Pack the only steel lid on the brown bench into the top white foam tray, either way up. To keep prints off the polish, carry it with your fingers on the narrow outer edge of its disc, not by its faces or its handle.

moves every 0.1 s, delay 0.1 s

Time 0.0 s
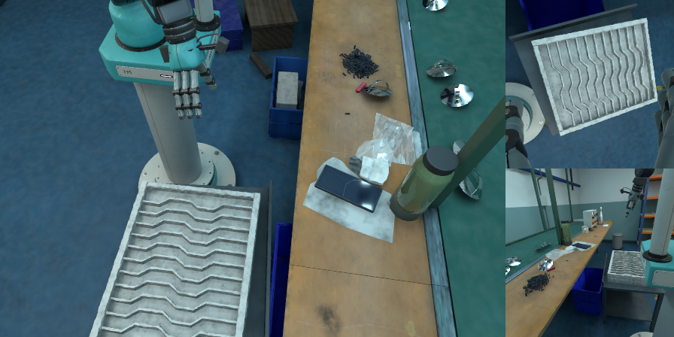C557 R471639387522591464473470408106t500436622i519562623m500562623r481562623

hold
R505501504500497501500
R513502509499493501500
R523504515499487502500
R530506520498482504500
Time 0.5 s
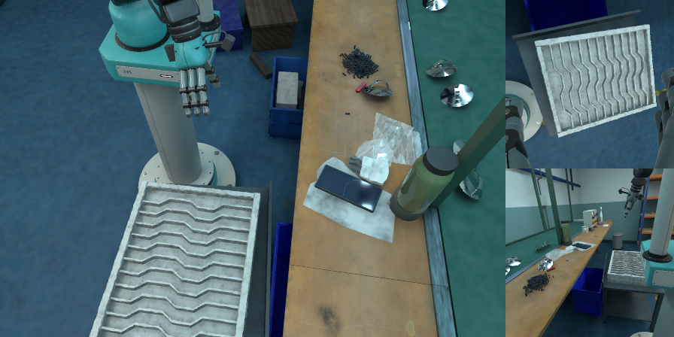C557 R475639390524591465480469407106t500436622i519562623m500562623r481562623

R536508523497477505500
R540509526496473506500
R541509527496472506500
R540510526495471506500
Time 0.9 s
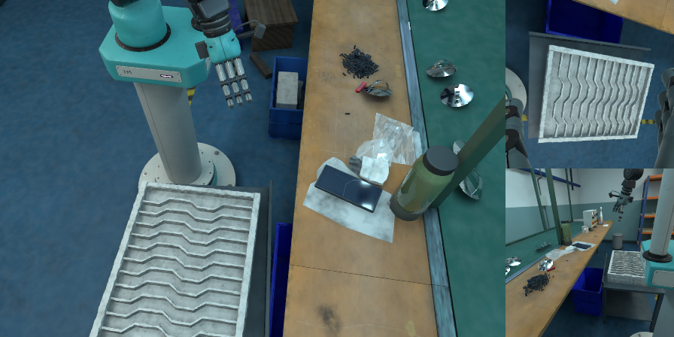C557 R492643401528591470518464408106t500436622i519562623m500562623r481562623

R539510525495471506500
R537511524495471506500
R537511524494471506500
R536511524493471506500
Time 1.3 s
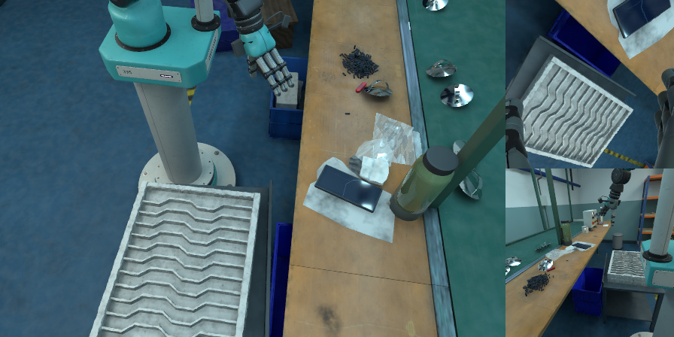C557 R509648412531592476558462429106t500436622i519562623m500562623r481562623

R536511524494471506500
R535511523494472505500
R536512523493472505500
R536513523493471505500
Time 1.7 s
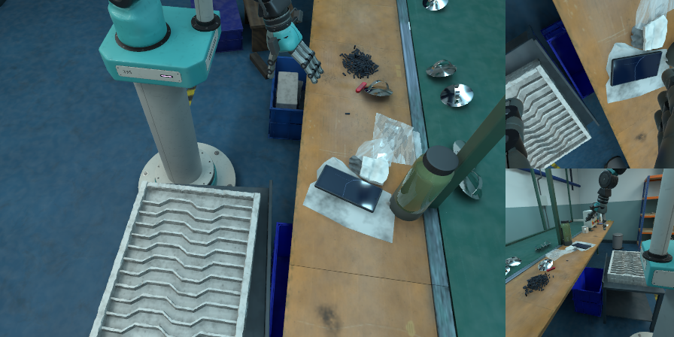C557 R525652422532593480586463465106t500436622i519562623m500562623r481562623

R536514523493471505500
R536514523493471505500
R537515524492471505500
R538516525492471505500
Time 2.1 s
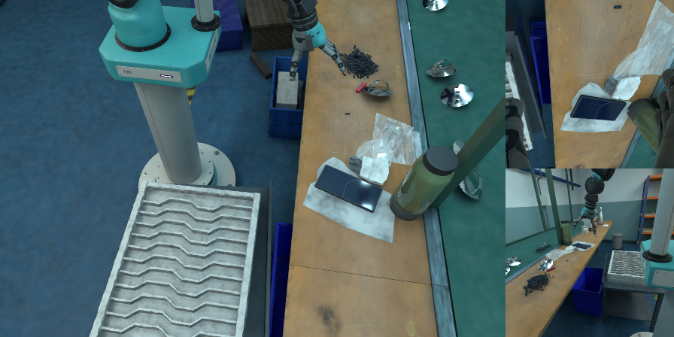C557 R541658433532593484595469510106t500436622i519562623m500562623r481562623

R539517526493472504500
R540519526493472504500
R541521527492472504500
R542523528493472503500
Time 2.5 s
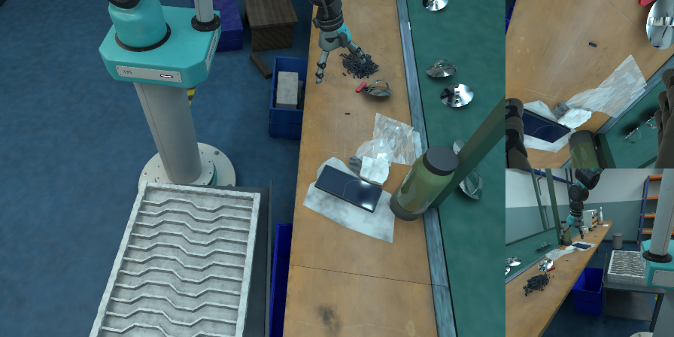C557 R558666444532594487583479552106t500436622i519562623m500562623r481562623

R540522526494476503500
R536522523494480503500
R530520520495483502500
R525518516497487501500
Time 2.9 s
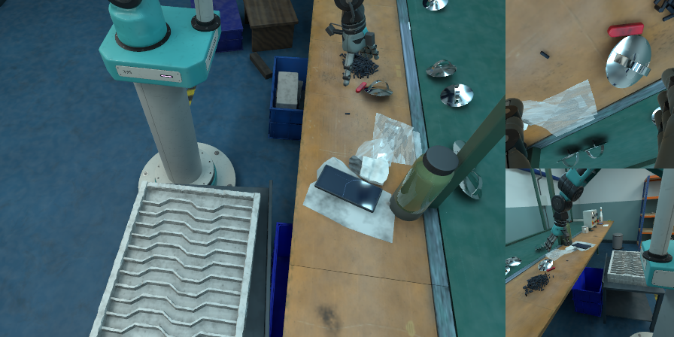C557 R575676455531595489561489579106t500436622i519562623m500562623r481562623

R521515513498490500500
R516513510498493500500
R510509507499496500500
R504504503500498500500
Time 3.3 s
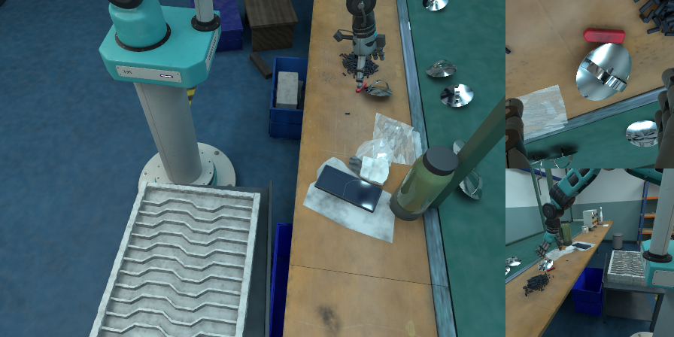C557 R583682461531594490549493587106t500436622i519562623m500562623r481562623

hold
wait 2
Ri500505498r500505498
Ri500512494r500512494
Ri500517491r500517491
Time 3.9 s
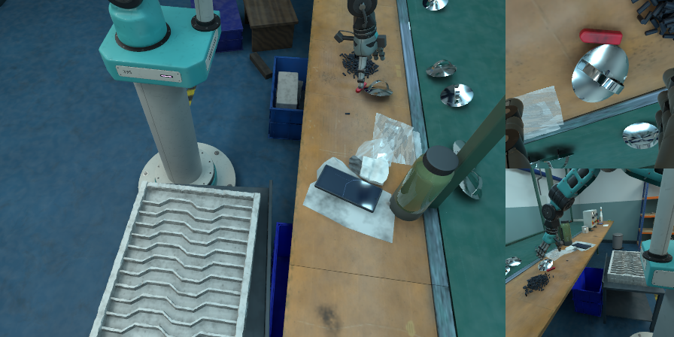C557 R584683461531594491548492587106t500436622i519565622m500562623r481565622

Ri500513492r500513492
Ri500511492r500511492
hold
Ri500506496r500506496
hold
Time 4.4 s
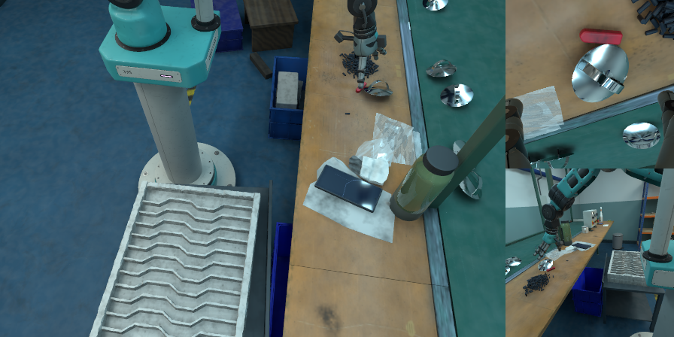C557 R584683461532594491548492587106t500436622i519579615m500562623r481579615

R502500500
R509502501500497500500i500505496r500505496
R516504502499494500500
R523507502499491500500
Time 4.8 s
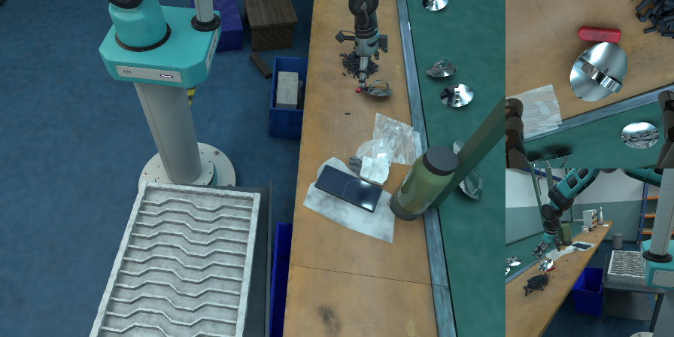C557 R586683461532594491547492588106t500436622i519584611m500562623r481584611

R527508502499487499500
R528511502499486499500
R526513503499487499500
R523514503499489499500
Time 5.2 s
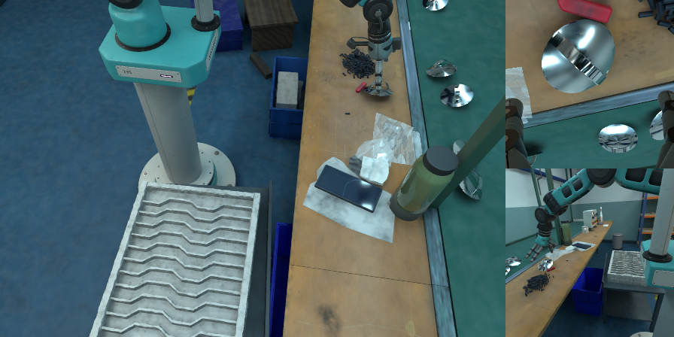C557 R597686462533594495531494595106t500436622i519587608m500562623r481587608

R519514503500492499500
R513514503500496500500
R508513503
R504511503
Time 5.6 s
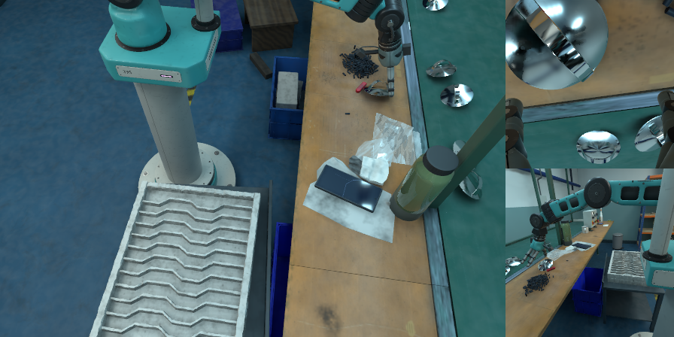C557 R605693463534594499519495598106t500436622i519587608m500562623r481587608

R502508502500500499500
R501504501
hold
hold
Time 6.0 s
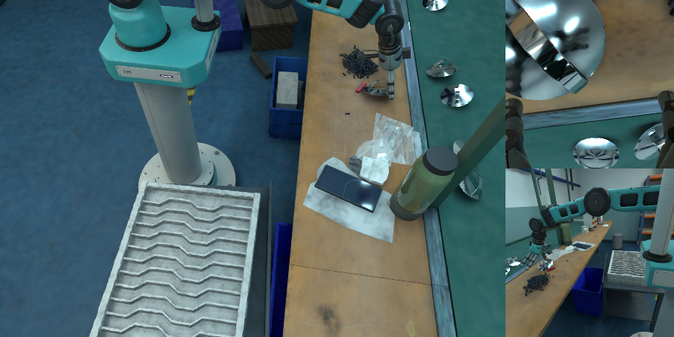C557 R606696465534594499519495598106t500436622i519587608m500562623r481587608

R500501501
R499501502
R499501502
R499501502
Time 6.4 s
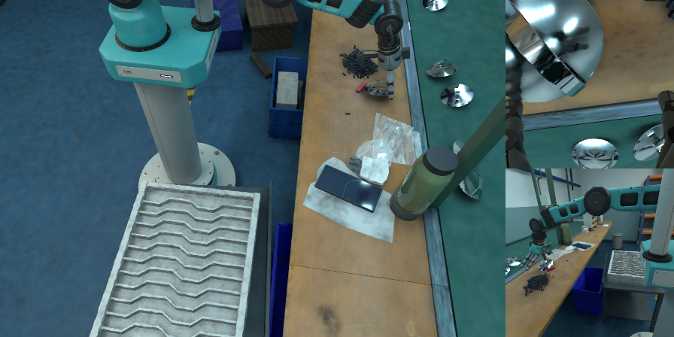C557 R606696465535594499519495598106t500436622i519587608m500562623r481587608

R498501502
R498499501
R498499500
R497499500
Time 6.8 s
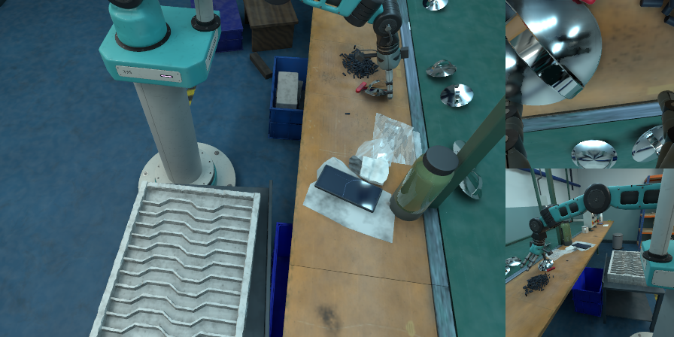C557 R605696466534594499519495598106t500436622i519587608m500562623r481587608

R496499499
R497499499
R497500499
R497501499
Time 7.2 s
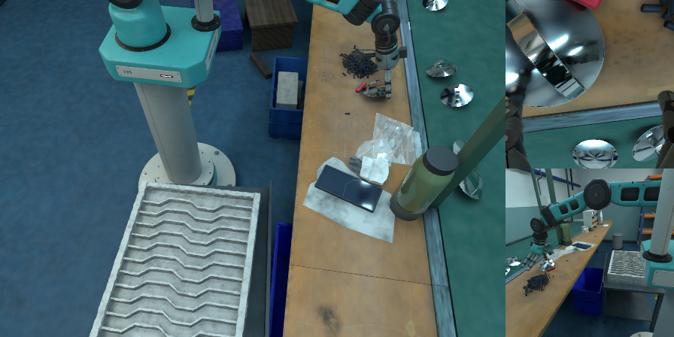C557 R604696465535594499519495598106t500436622i519587608m500562623r481587608

R497501498
R497501499
R498501499
R498501499
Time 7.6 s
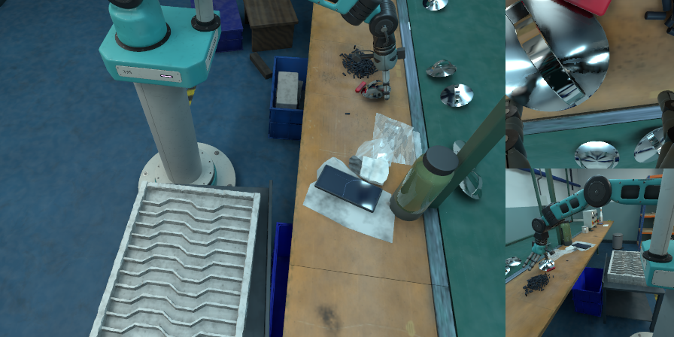C557 R602697465534594499519495598106t500436622i519587608m500562623r481587608

hold
R500500499
hold
hold
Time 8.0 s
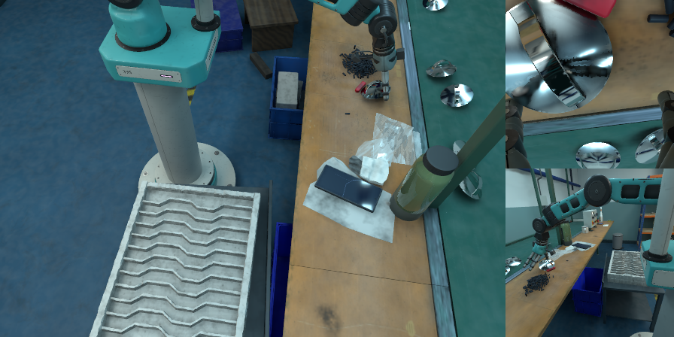C557 R602697464534594499519495598106t500436622i519587608m500562623r481587608

hold
hold
R499500497500501500500
R497500494500502501500
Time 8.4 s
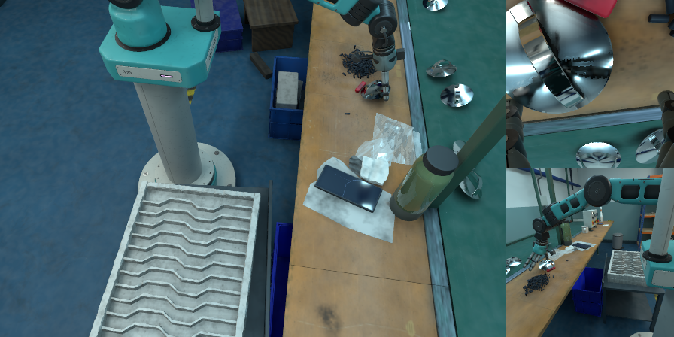C557 R602697464534594499519495598106t500436622i519587608m500562623r481587608

R494501493500506502500
R491503494500511503500
R490505496499514504500
R490506498499514504500
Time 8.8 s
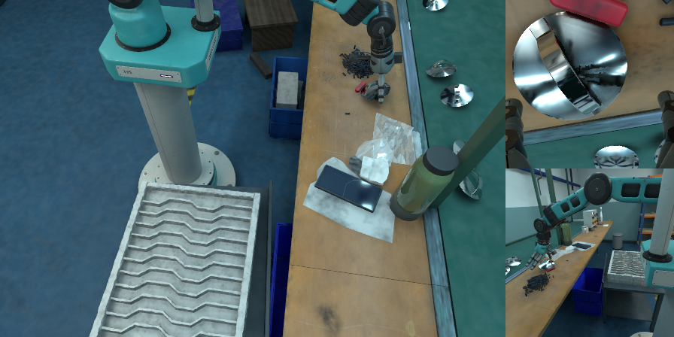C557 R599698461531595494531495595106t500436622i519587608m500562623r481587608

R490508500499513503500
R492509499499511503500
R495510500499507502500
R498509501
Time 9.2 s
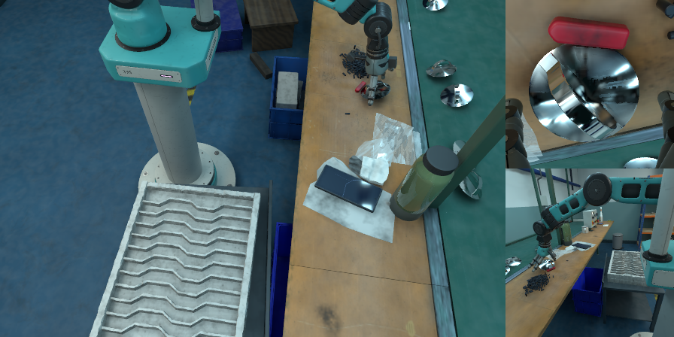C557 R595701461525596488548498588106t500436622i519587608m500562623r481587608

R499507501
R500505500
R501503500
hold
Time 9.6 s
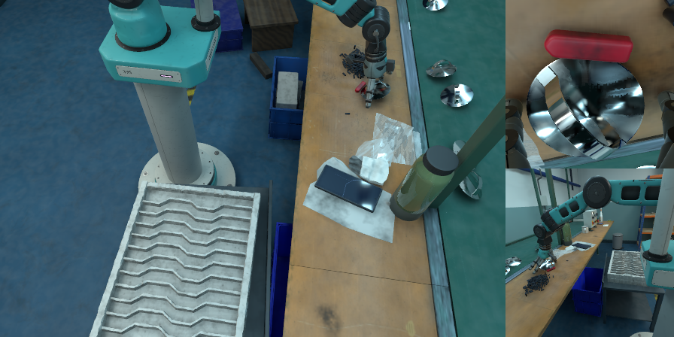C557 R595704461525596488548499587106t500436622i519587608m500562623r481587608

hold
hold
R500500500500498500500
R499499500500495499500
R499499499500494499500
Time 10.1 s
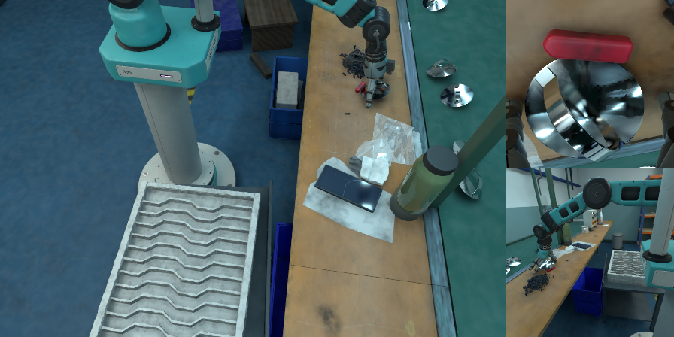C557 R595704461525596488547499588106t500436622i519587608m500562623r481587608

R499500499500495500500
hold
hold
Rt500502500m500499500
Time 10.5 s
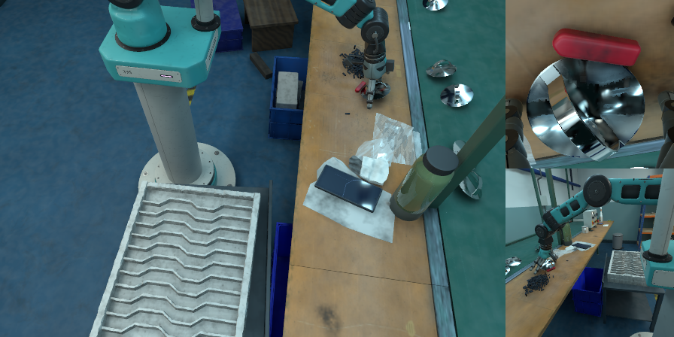C557 R595704461526596489541499591106t500436622i519587608m500562623r481587608

Rt500505500m500495500
Rt500508500m500492500
Rt500510500m500490500
Rt500511500m500489500
Rt500510500m500489500
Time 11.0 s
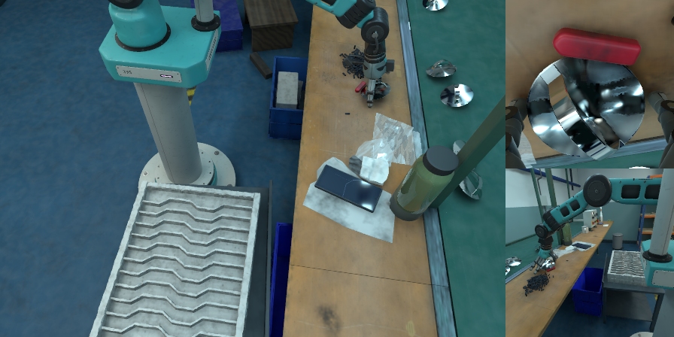C557 R595704461526596489541499591095t500444622i519587608m500553624r481587608

Rt500509500m500489500
Rt500508500m500491500
Rt500499501m500498500
Rt500502502i500498502m500493501r500498502
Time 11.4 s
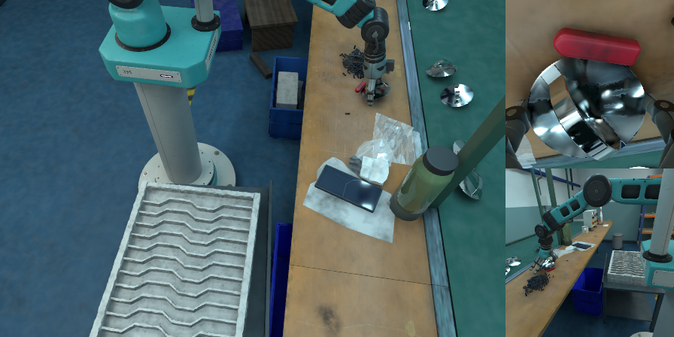C557 R595704461526596489541499591082t500449622i519587608m500545623r481587608

Rt500506502i500495504m500486501r500495504
Rt500508502i500494505r500494505
Rt500512501i500495504m500484500r500495504
Rt500513500i500495504m500487499r500495504
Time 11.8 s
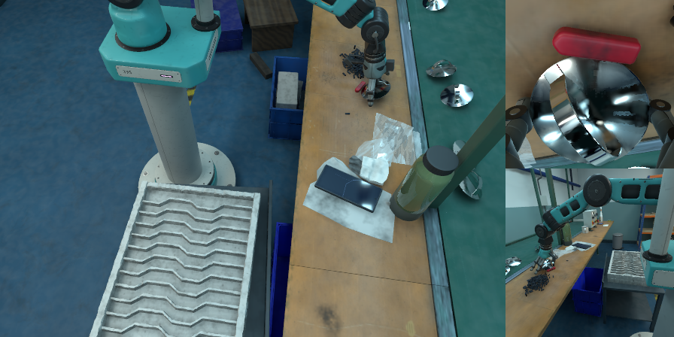C557 R595704461526596489541499591079t500448623i519582612m500542624r481582612

Rt500514500i500495504r500495504
Rt500511500i500494504r500494504
Ri500494504m500488500r500494504
R501499500
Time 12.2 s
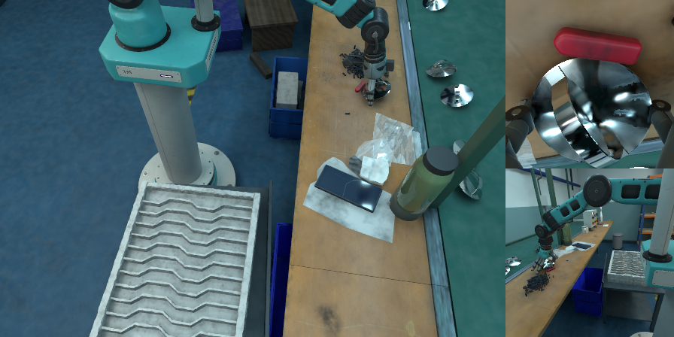C557 R595704461526596489541499591075t500450622i519576617m500540623r481576617

R501493499i500496502r500496502
R500485496500501499500
R495476492500502500500i500497502r500497502
R489471486501504500500i500496502r500496502
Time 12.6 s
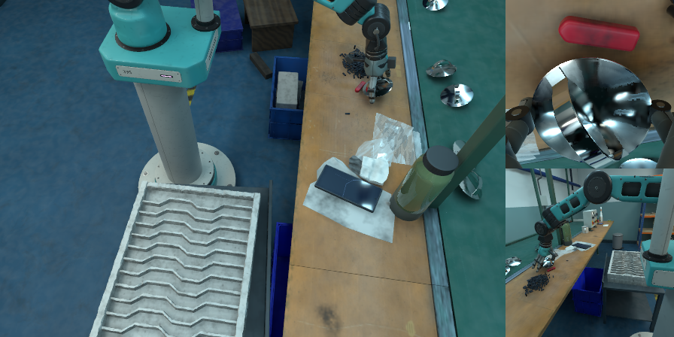C557 R594700460526596489542499591075t500451622i519571619m500540623r481571619

R480469477502507500500
R470472470502509501500i500499501r500499501
R462476465503512501500i500499500r500499500
R458482461504514500500
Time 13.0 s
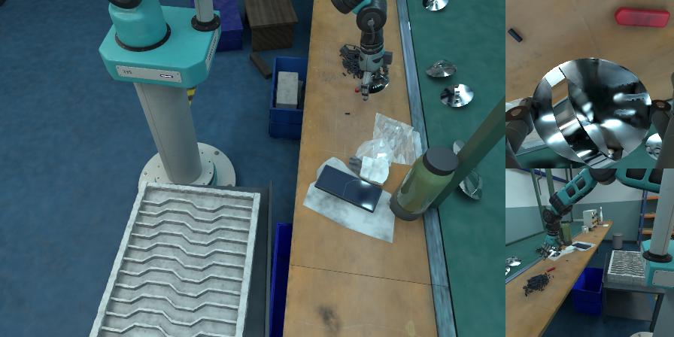C557 R584687449525596489552497585075t500451622i519569621m500540623r481569621

R455487459504515499500i500501499m500487500r500501499
R454492459503516499500t500509501i500499500r500499500
R453495459503516498500i500498501r500498501
R453498459503517497500
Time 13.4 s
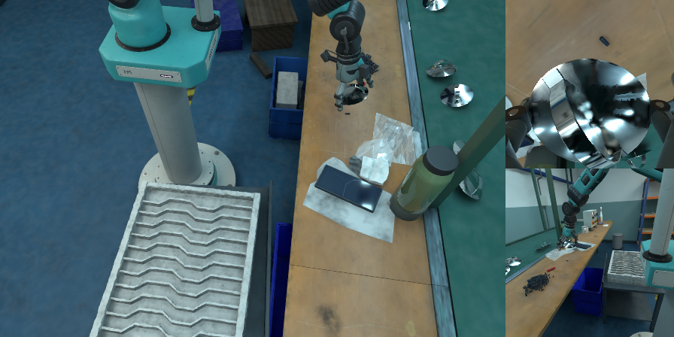C557 R564682431524596488570491571074t500452621i519568621m500540623r481568621

R453500459503518496500
R454502460502519495500
R454504460501520496500
R454506460501520496500
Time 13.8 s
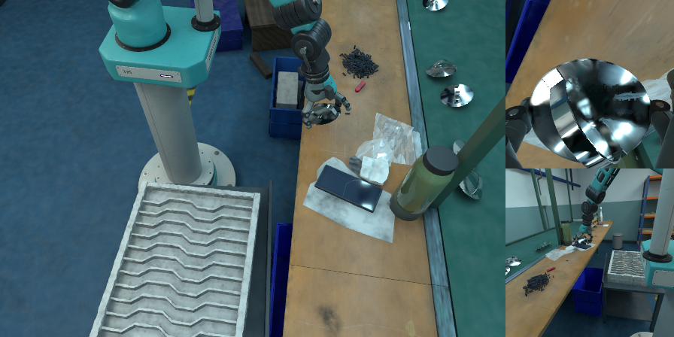C557 R544683413527595485586483548074t500452621i519566622m500540623r481566622

R454508459501520496500
R454510460501520497500
R454512460503520499500
R455514460504521501500
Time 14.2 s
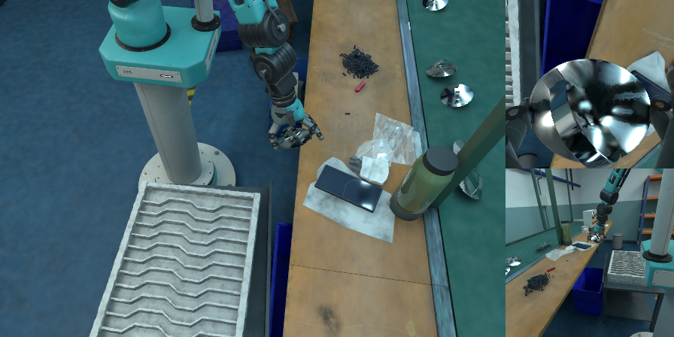C557 R523687395526594479596478519074t500451621i519566622m500540623r481566622

R456516460506521502500
R457518461507520502500
R457520461509520503500
R458523461510519504500
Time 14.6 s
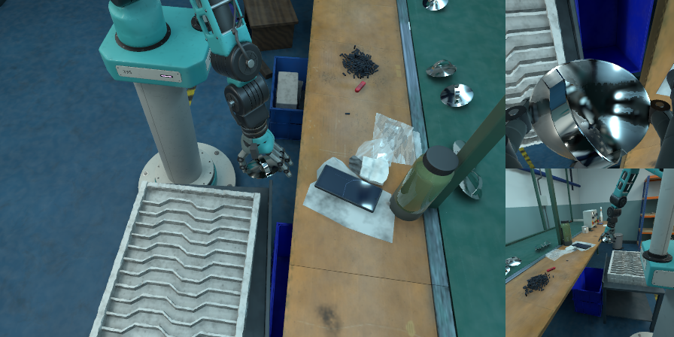C557 R504694377517597481597480486074t500451621i519566622m500540623r481566622

R458526462511519503500
R459529463511518503500
R462532464510517502500
R464536466509516502500
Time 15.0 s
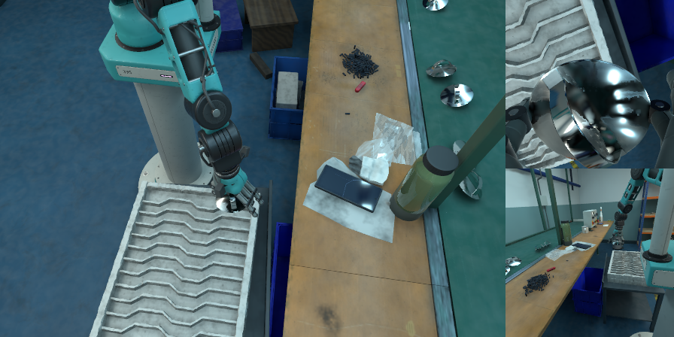C557 R485706360509599494590489457074t500451621i519566622m500540623r481566622

R466540470507514501500
R470544473505512500500
R476544479504510500500
R482543484503508500500
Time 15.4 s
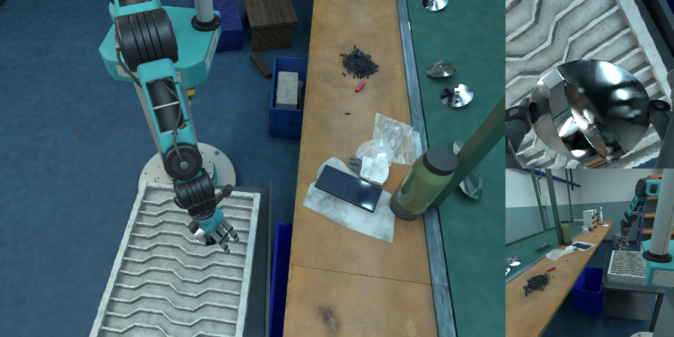C557 R471724348507600503579496439074t500451621i519566622m500540623r481566622

R487540488501505500500
R491537492500503500500
R495532496499502500500
R497527498499501500500
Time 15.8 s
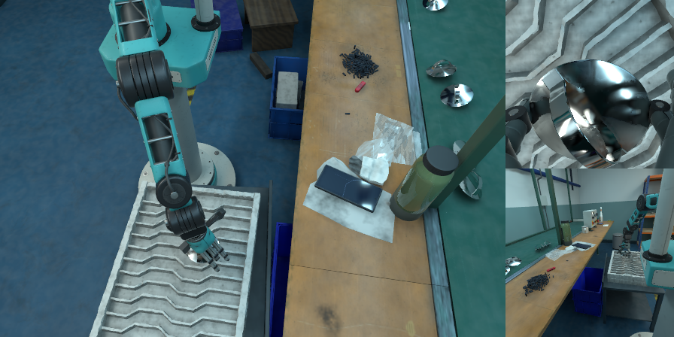C557 R466742343508600505574498433074t500451621i519566622m500540623r481566622

R499521498
R500517499
R500509500
hold
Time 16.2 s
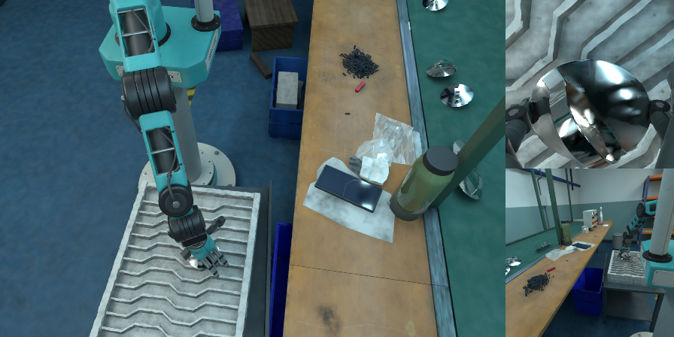C557 R466750342508600505574497433074t500451621i519566622m500540623r481566622

hold
R499504499499501501500
R499507498497502503500
R499508498496502504500
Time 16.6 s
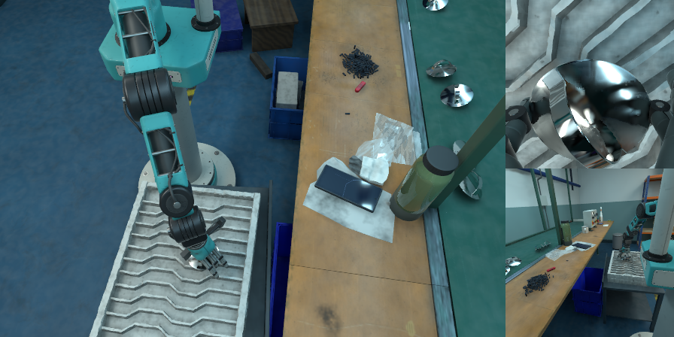C557 R465752342506600503573497432074t500451621i519566622m500540623r481566622

R499508498497502504500
R499510499498502502500
R500511500
R500510500
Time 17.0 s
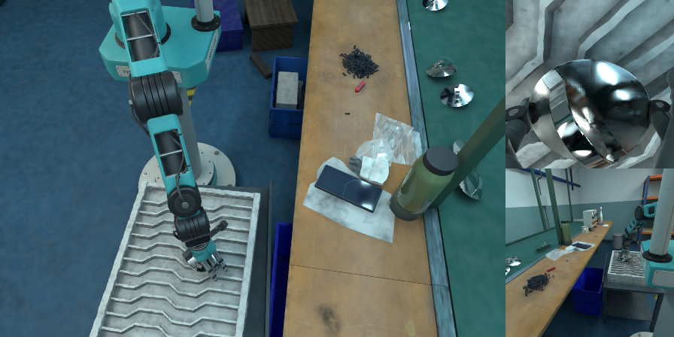C557 R465756341502600499571498430074t500451621i519566622m500540623r481566622

R500508500
R500506500
R500504500
R500503500
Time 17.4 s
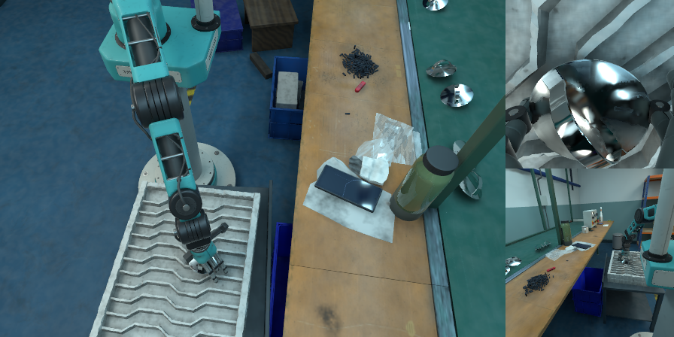C557 R465759341502600499571498430074t500451621i519566622m500540623r481566622

R500502500
hold
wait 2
R500500500t500504501m500494501
Rt500499500m500500501
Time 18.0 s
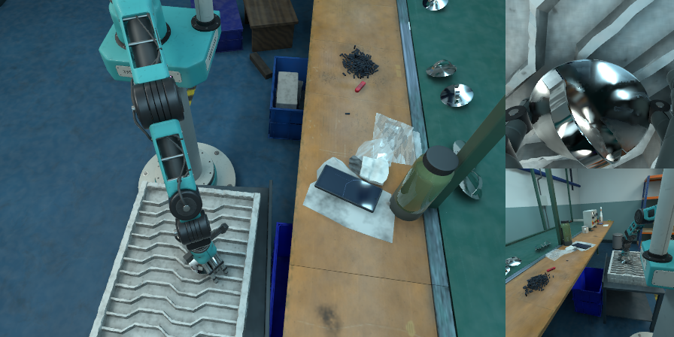C557 R465760341502600499571497430074t500451621i519566622m500540623r481566622

Rm500501500
hold
Rt500500501
Rt500499500m500501500
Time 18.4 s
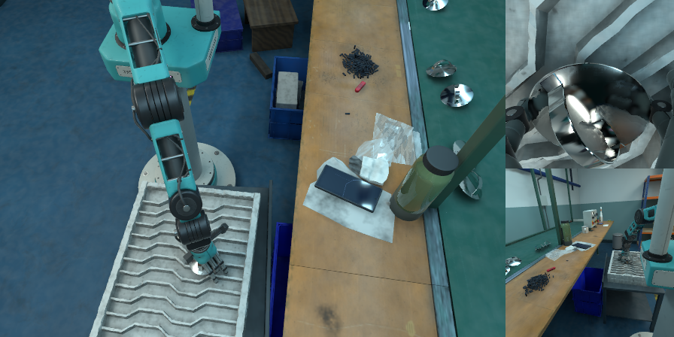C557 R465760341502600499571497430078t500450621i519566622m500542623r481566622

Rt500495501i500501499m500504500r500501499
Rt500491501i500511494m500513500r500511494
Rt500488500i500515491m500516500r500513492
Rt500492500i500514492m500510500r500514492
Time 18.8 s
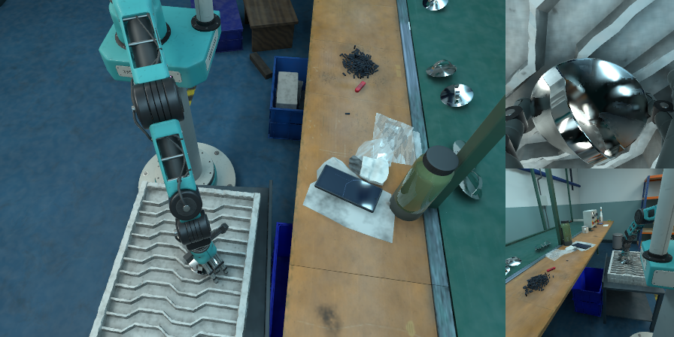C557 R465760341502600499571497430087t500445622i519568621m500547623r481568621

Rt500497500i500511492r500511492
Rt500501499i500508493m500501499r500509493
Rt500503499
hold
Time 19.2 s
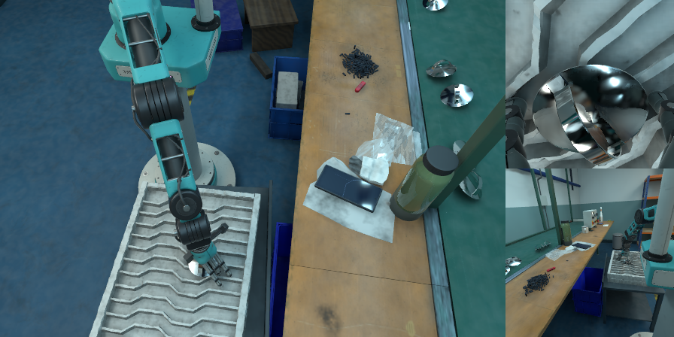C557 R465760341502600499571497430101t500439623i519583611m500555624r481582612

Rt500501500i500502499m500499500
Rt500504501i500500501m500493502r500502498
R500496500t500502500i500500501m500501500r500503497
R500490500
